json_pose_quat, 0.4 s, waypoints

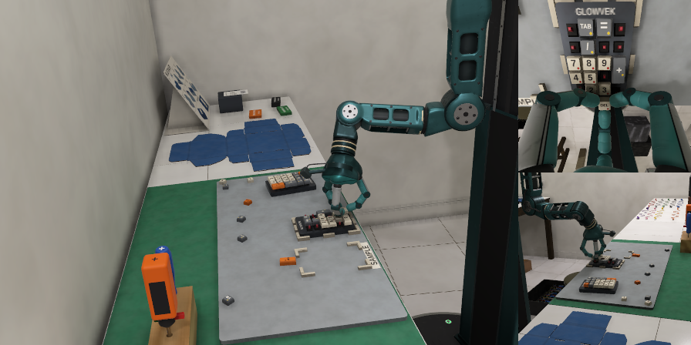R 350 -46 41, 0 0 -100, -64 -77 0, 17, tips 0 -17 137, 15 9 137, -14 8 136. Base. Camera 787 1029 663, -19 -90 -39, -96 25 -9
{"arm": {"position": [0.350, -0.046, 0.041], "rotation": [0.000, 0.940, -0.342, 0.001], "gripper": 0.017, "thumb": [0.000, -0.017, 0.137], "index": [0.015, 0.009, 0.137], "middle": [-0.014, 0.008, 0.136]}, "base": [0.000, 0.000, 0.000]}

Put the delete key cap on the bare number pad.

{"arm": {"position": [0.350, -0.046, 0.036], "gripper": 0.013, "index": [0.014, 0.008, 0.136], "middle": [-0.014, 0.007, 0.136]}}
